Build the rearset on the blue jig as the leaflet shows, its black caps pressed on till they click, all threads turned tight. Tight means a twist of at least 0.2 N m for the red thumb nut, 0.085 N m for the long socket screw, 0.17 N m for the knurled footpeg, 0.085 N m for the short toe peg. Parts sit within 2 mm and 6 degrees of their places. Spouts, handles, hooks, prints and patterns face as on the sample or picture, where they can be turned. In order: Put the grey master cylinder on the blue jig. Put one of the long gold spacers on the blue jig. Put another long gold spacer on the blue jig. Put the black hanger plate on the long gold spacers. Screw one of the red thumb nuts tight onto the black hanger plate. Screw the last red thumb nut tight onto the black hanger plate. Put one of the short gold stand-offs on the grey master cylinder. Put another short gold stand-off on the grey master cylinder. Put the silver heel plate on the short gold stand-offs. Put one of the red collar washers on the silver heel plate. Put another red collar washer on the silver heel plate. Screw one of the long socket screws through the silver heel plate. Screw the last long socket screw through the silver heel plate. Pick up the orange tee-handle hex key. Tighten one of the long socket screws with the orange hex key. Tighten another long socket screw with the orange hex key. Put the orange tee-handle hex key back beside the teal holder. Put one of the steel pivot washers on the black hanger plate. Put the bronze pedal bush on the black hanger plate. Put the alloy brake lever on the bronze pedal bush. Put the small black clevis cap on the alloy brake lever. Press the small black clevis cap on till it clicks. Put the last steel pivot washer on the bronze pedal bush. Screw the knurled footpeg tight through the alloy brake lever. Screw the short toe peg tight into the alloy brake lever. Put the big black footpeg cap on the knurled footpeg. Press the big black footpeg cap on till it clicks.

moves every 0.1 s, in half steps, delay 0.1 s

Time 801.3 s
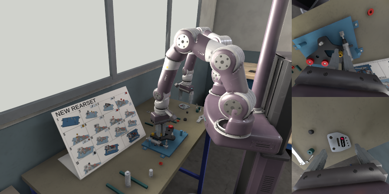C523 R575645571500600499441500581089e586524545 L518640456500600501409500459015e541520437

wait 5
L501500497
hold
hold
hold
L501498497
hold
hold
L499502498
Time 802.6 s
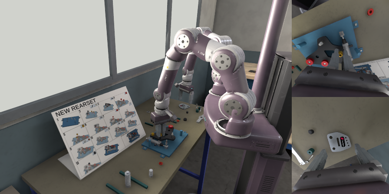C523 R575645571500600499441500581089e586524545 L518640456499600501409499459015e541520437

L499506498
L501510497
L501510497
L501508497
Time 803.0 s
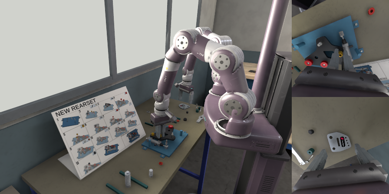C523 R575645571500600499441500581089e586524545 L518642456499600501409499459015e540521438

L501506497
L501506497
L501504497
hold
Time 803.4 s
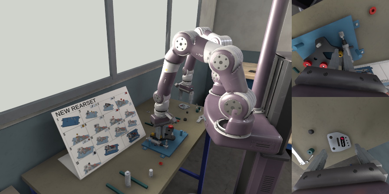C523 R575645571500600499441500581089e586524545 L518644456499600501409499459015e539522438

L501500497
hold
hold
L501498497500500500510
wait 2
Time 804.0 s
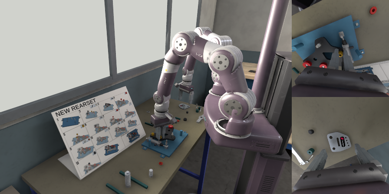C523 R575645571500600499441500581089e586524545 L518644456499600501409500459022e539523439

hold
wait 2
R501512497 L501486497
R499526498 L500472494
R500536500 L496462474500496500500
